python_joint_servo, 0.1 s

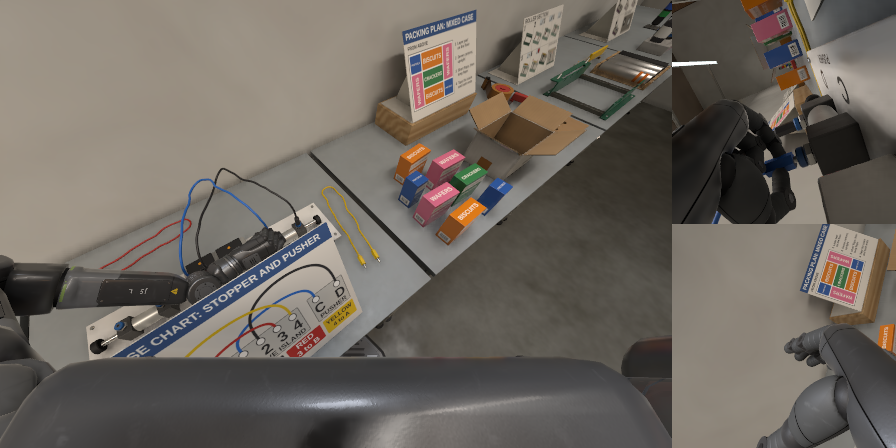R joints 91 64 -27 133 78 -82 145, 363 -184 643, 52 85 -7, 82 -51 -27, 96, tips 15 -12 123, 21 106 124, 4 106 125, -13 107 122, -28 104 102. L joints 62 63 -122 115 -83 -45 66, 405 188 86, 96 -3 -27, 0 99 -10, 0, tips 15 -37 104, 18 -58 108, 6 -45 62, -10 -43 56, -22 -42 51. Torso joints 342. Base. Head 0 56. Camera 64 -1 641, 55 0 -83, 0 -100 0
right.servo_j([1.591, 1.118, -0.475, 2.320, 1.358, -1.431, 2.533])
right.gripper.move(0.096)
right.move_thumb(0.015, -0.012, 0.123)
right.move_index(0.021, 0.106, 0.124)
right.move_middle(0.004, 0.106, 0.125)
right.move_ring(-0.013, 0.107, 0.122)
right.move_little(-0.028, 0.104, 0.102)
left.servo_j([1.076, 1.092, -2.129, 1.999, -1.442, -0.792, 1.158])
left.gripper.move(0.000)
left.move_thumb(0.015, -0.037, 0.104)
left.move_index(0.018, -0.058, 0.108)
left.move_middle(0.006, -0.045, 0.062)
left.move_ring(-0.010, -0.043, 0.056)
left.move_little(-0.022, -0.042, 0.051)
torso.move(0.342)
base.move(0.000, 0.000, 0.000)
head.move(-0.002, 0.976)

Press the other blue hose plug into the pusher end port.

right.servo_j([1.594, 1.114, -0.479, 2.316, 1.355, -1.434, 2.532])
left.servo_j([1.062, 1.089, -2.136, 1.973, -1.467, -0.799, 1.187])
left.move_thumb(0.021, -0.058, 0.090)
left.move_index(0.024, -0.034, 0.090)
left.move_middle(0.006, -0.044, 0.063)
left.move_little(-0.021, -0.042, 0.051)
head.move(-0.001, 0.973)
